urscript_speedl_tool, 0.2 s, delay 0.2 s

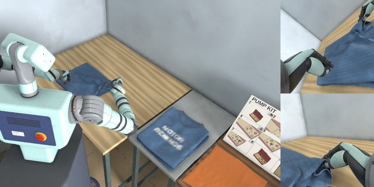R -127 1135 1278, -54 62 57, 62 -17 77, 0, tips 12 33 105, 19 41 105, 3 41 106. L -406 1077 1214, 5 98 20, -28 21 -94, 0, tips 11 -39 101, 20 -41 105, 2 -41 105. Base. Camera 1174, 3 69 72, 100 -5 0

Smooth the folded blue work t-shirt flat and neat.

speedl(in_tool([-0.015, -0.004, -0.020, 0.00, 0.10, 0.08]), a=5) # right
rq_move(255) # right
set_thumb([0.000, 0.000, 0.000]) # right
set_index([0.000, 0.000, 0.000]) # right
set_middle([0.000, 0.000, 0.000]) # right
speedl(in_tool([0.000, 0.000, 0.000, 0.00, 0.00, 0.00]), a=5) # left
rq_move(255) # left
set_thumb([0.000, 0.000, 0.000]) # left
set_index([0.000, 0.000, 0.000]) # left
set_middle([0.000, 0.000, 0.000]) # left
set_base([0.000, 0.000, 0.00])
